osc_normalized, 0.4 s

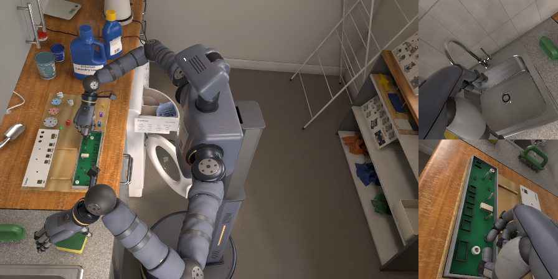R 467 -273 56, -5 2 -100, 41 91 0, 3, tips 17 34 106, 18 60 108, 6 44 74, -10 41 66, -21 39 59. L 489 387 403, 0 0 -100, -100 0 0, 96, tips 15 12 123, 21 -106 124, 4 -106 125, -13 -107 122, -28 -104 102. Base. Camera 323 920 1431, -21 -62 -76, -98 17 13

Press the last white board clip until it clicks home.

[-0.005, -0.002, -0.111, 0.094, -0.141, -0.314, 1.00, 0.000, 0.010, 0.004, 0.000, -0.008, 0.001, 0.000, 0.000, 0.000, 0.000, 0.000, 0.000, 0.000, 0.000, 0.000, 0.000, 0.000, 0.000, 0.000, 0.000, 0.000, -1.00, 0.000, 0.000, 0.000, 0.000, 0.000, 0.000, 0.000, 0.000, 0.000, 0.000, 0.000, 0.000, 0.000, 0.000, 0.000, 0.000, 0.000, 0.000]
